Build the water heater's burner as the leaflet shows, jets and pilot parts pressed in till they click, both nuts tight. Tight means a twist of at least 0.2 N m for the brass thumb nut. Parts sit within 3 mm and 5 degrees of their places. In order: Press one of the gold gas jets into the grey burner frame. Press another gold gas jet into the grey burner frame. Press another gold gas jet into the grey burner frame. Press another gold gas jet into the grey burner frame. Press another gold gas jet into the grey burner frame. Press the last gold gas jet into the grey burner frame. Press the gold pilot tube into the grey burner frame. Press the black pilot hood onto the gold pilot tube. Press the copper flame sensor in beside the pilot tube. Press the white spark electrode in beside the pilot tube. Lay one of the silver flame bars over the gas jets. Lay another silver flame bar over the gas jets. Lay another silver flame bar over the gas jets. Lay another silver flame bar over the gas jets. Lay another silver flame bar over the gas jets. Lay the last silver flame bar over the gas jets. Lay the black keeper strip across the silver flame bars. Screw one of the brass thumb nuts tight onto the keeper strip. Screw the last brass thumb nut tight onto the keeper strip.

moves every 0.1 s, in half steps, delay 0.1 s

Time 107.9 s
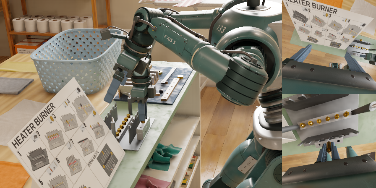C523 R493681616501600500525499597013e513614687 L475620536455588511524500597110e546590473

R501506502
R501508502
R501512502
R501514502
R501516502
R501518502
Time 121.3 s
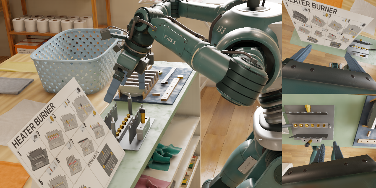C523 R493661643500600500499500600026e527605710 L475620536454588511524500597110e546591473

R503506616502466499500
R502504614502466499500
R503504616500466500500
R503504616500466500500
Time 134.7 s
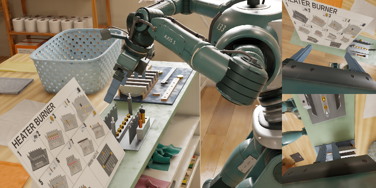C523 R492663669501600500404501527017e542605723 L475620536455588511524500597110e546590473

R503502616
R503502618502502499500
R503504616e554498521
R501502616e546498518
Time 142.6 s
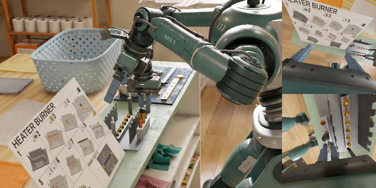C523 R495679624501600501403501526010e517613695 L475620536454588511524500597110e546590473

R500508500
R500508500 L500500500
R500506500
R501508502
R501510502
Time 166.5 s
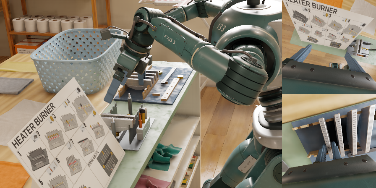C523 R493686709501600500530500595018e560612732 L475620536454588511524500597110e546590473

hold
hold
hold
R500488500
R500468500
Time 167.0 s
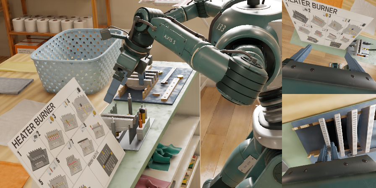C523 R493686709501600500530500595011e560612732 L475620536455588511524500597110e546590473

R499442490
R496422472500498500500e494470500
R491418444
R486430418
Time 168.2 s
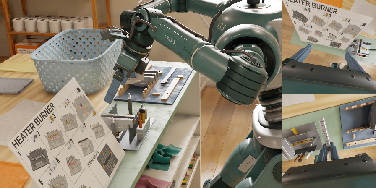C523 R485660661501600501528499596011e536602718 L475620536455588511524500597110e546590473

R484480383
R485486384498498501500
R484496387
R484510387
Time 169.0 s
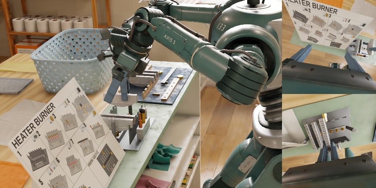C523 R479663619500600501526499597011e512603685 L475620535454588511524500597110e546590473

R499546496
R501520502
R501506502
hold
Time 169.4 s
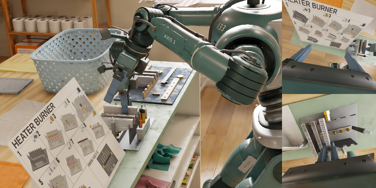C523 R479673616500600501525499597011e511608682 L475620536454588511524500597110e546590473

hold
R500502500
R500506500
R502514499
R500520500
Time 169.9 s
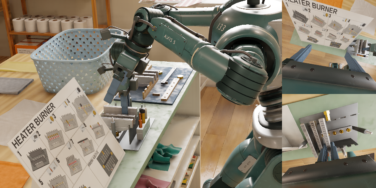C523 R479674616500600501525499597011e511608682 L475620536454588511524500597110e546590473

R500520500
R500516500
hold
R500502500
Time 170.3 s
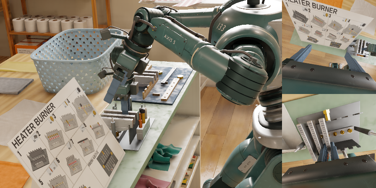C523 R479678616500600501525499597011e511611682 L475620536455588511524500597110e546590473

hold
hold
R500500500500500500510
R500500500500500500506
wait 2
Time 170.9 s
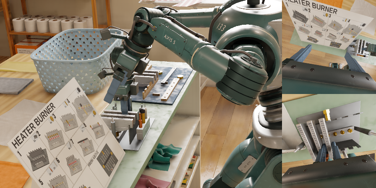C523 R479678616500600501525499597018e511611682 L475620536455588511524500597110e546590473

R500490500
R500472500
R502454512
R506442534
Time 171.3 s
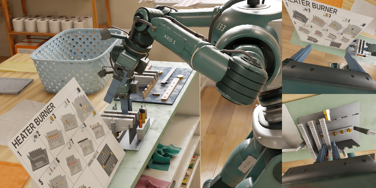C523 R479675616500600501525499597017e511610682 L475620536455588511524500597110e546590473

R509446562
R514464588499502498500e532474573
R514482601
R516494607
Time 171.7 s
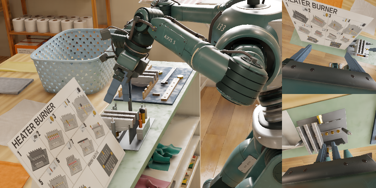C523 R481665628500600501526499597017e516604693 L475620536455588511524500597110e546590473

R517500609
R516502607502502499500
R516500607
R516502607e565498564
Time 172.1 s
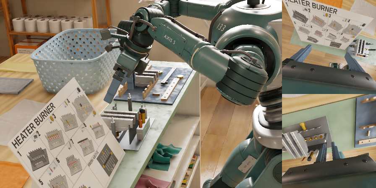C523 R484665650500600500527500596017e527604710 L475620536455588511524500597110e546590473

R517502609e571498562
R516502607500502500500e567498551
R516502607e572500549
R517500609e567502540
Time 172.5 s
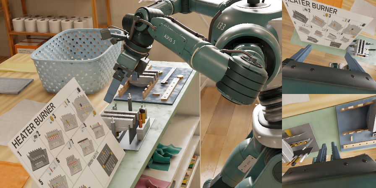C523 R487665669501600500527500596017e541604723 L475620536455588511524500597110e546590473

R518500606e565504534
R519504608502502499500e564506531
R518512606e559504524
R516518607
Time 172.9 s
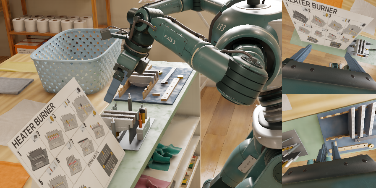C523 R491665694501600500528500596017e556605731 L475620536454588511524500597110e546590473

R514532595500502500500
R511550581
R509560556
R505556532
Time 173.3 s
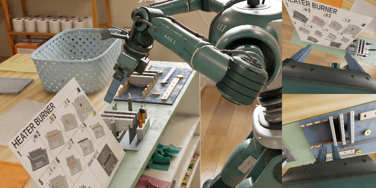C523 R494672713501600499529500596017e565607734 L475620536454588511524500597110e546590473

R501538510
R500518500
hold
hold
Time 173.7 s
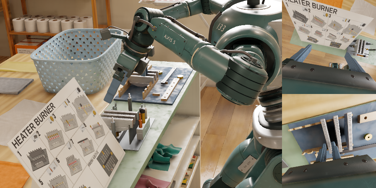C523 R495680717501600500529500596017e566609734 L475620536454588511524500597110e546590473

hold
R500512500499500498505
R500526500
R500532500
R500526500
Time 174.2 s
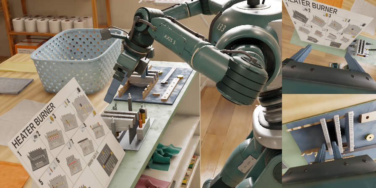C523 R495683717502600499529500596022e565610734 L475620536455588511524500597110e546590473

R500514500
hold
R500500500
hold
R500500500500502500478
hold
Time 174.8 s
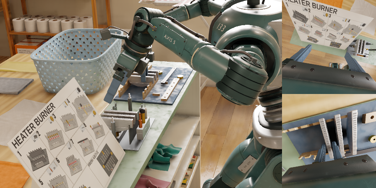C523 R495686717502600499529500596022e564611734 L475620536455588511524500597110e546590473

hold
hold
hold
hold
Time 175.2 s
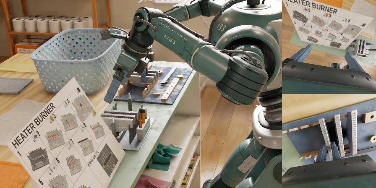C523 R495686717502600499530500595017e564611734 L475620536455588511524500597110e546590473

R500496500
R500480500
R501458496
R497436473500498500500
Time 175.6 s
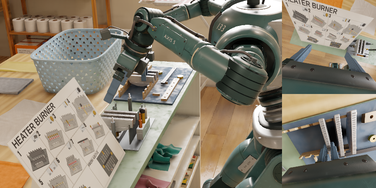C523 R495685717502600499530500595011e565611734 L475620536455588511524500597110e546590473

R492428446e484476497
R485436416e469478490
R484454400e454484484
R482466390500498500500e444490479
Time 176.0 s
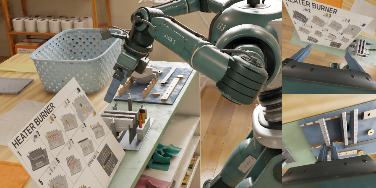C523 R494672707502600500529500596011e562607733 L475620536454588511524500597110e546590473

R482472388e438484473
R481476386500498500500
R481476386
R484476387
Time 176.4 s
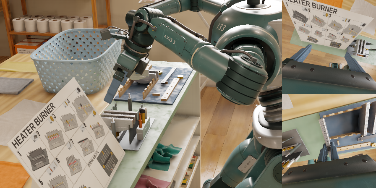C523 R490666687502600500529499596011e549604728 L475620536455588511524500597110e546590473

R483474385498498501500
R482474388
R482476388e431482435
R483478385e432478426
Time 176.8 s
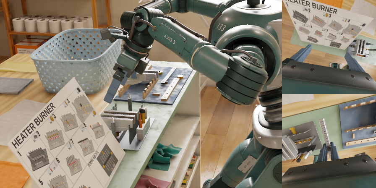C523 R486660661502600501527499596011e534602717 L475620536454588511524500597110e546590473

R483482385500498500500
R484496387
R483514391498498501500
R485546410
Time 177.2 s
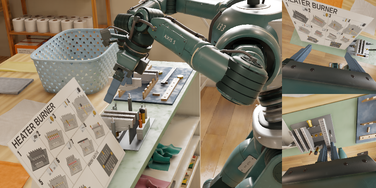C523 R483657641502600501527498596011e520599701 L475620536455588511524500597110e546590473

R489568434
R494572466501498502500
R498558488
R500532500e497508499
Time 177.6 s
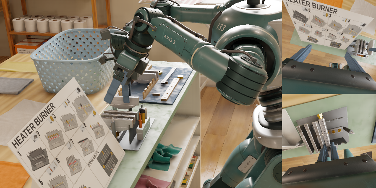C523 R480667623502600501526499597011e514606688 L475620536455588511524500597110e546590473

hold
hold
R500500500
R500500500
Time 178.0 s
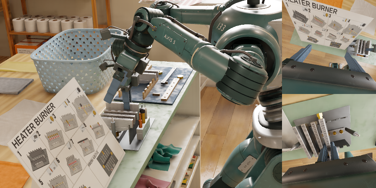C523 R480673623501600501525499597011e513607688 L475620536455588511524500597110e546590473

R500504500
R502508499
R503514501
R500518500
R500518500
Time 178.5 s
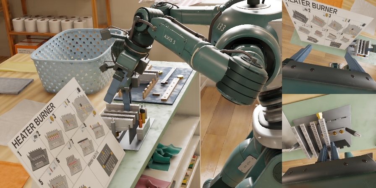C523 R480674623501600501525498597011e513608688 L475620536455588511524500597110e546590473

R500514500
R500508500
hold
hold
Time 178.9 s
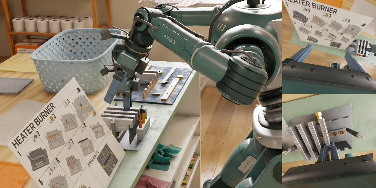C523 R480678623501600501525499597011e513610688 L475620536455588511524500597110e546590473

hold
R500500500500500500510
R500500500500500500506
hold
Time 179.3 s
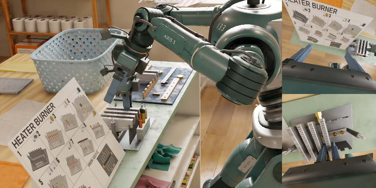C523 R480678623501600501525499597015e513610688 L475620536455588511524500597110e546590473

hold
R500490500
R500472500
R502452512
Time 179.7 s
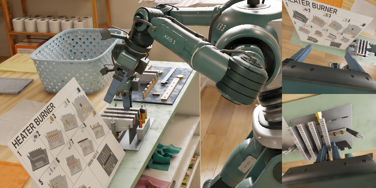C523 R480677623501600501525498597017e513609688 L475620536455588511524500597110e546590473

R506440536
R510448564499502498500
R512464589
R518484604500502500500e553486585
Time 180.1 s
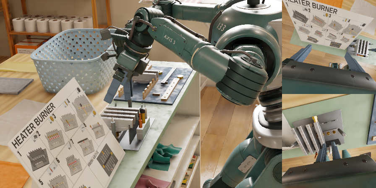C523 R481666630501600501526499597017e516604694 L475620536455588511524500597110e546590473

R520494610e558490581
R519500608e563498577
R517502609e564500569
R517502609500502500500
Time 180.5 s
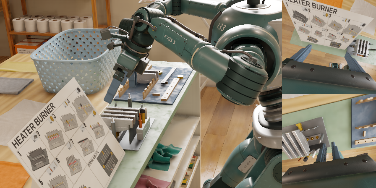C523 R486664654501600500527499596017e528603712 L475620536454588511524500597110e546590473

R519502608
R519502608
R519502608501502497500
R517502609
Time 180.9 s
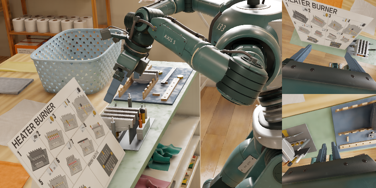C523 R490665677501600500527500596017e544604724 L475620536454588511524500597110e546590473

R517502609e564498531
R519502608e565496528
R519502608501502502500
R518510606
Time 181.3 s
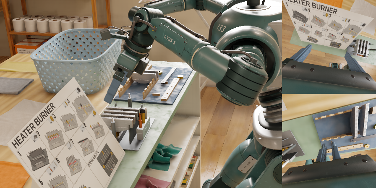C523 R493665696502600500528500596017e558604731 L475620536455588512524500597110e546590473

R518520606502502499500
R517534598
R515550584
R510560560
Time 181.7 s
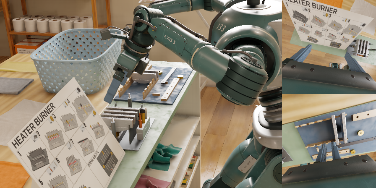C523 R497670720502600500529500596017e568606735 L475620536454588511524500597110e546590473

R505556532500502500500
R501538510
R501516502
R500504500
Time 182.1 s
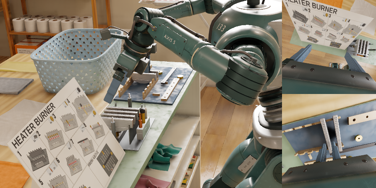C523 R498680726502600499530500595017e570609735 L475620536455588511524500597110e546590473

hold
hold
R499514498500500500505
R499526498
R500530500e491498499
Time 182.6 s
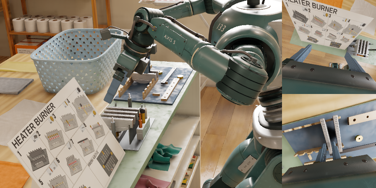C523 R498681726501600500530500595022e570610735 L475620536454588511524500597110e546590473

R500524500e497498499
R499514498
hold
R500500500
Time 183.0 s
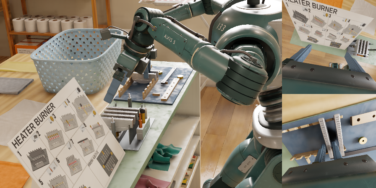C523 R498686726502600500530500595022e568610735 L475620536454588511524500597110e546590473

hold
R500500500500500500478
R500500500
hold
hold
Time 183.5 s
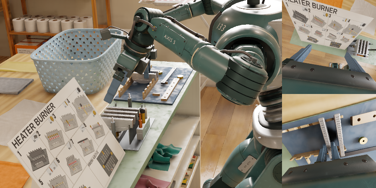C523 R498686726502600500530500595011e568610735 L475620536455588511524500597110e546590473

R500496500
R500480500
R499460496
R497442480
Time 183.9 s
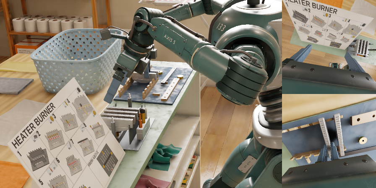C523 R498685726502600500530500595011e569610735 L475620536455588511524500597110e546590473

R494434458
R489438432500498500500
R483452410
R481466398e457486487
